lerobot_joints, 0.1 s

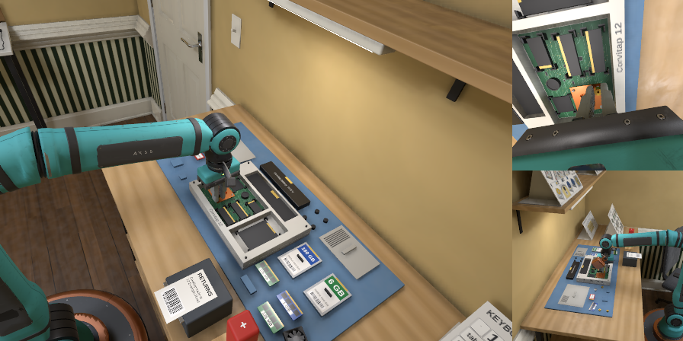R joints 17 -5 105 0 80 -96, 580 -162 59, 0 0 -100, -98 20 0, 13. Base. Camera 134 -617 743, 60 44 -67, 65 -75 8
{"j1.pos": 17.5, "j2.pos": -4.9, "j3.pos": 105.0, "j4.pos": 0.2, "j5.pos": 79.9, "j6.pos": -96.1, "grip.pos": 12, "forward.pos": 0.0, "left.pos": 0.0, "turn_left.pos": 0.0}

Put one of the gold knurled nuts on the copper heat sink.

{"j1.pos": 17.5, "j2.pos": -4.9, "j3.pos": 105.7, "j4.pos": 0.2, "j5.pos": 79.1, "j6.pos": -95.6, "grip.pos": 8, "forward.pos": 0.0, "left.pos": 0.0, "turn_left.pos": 0.0}
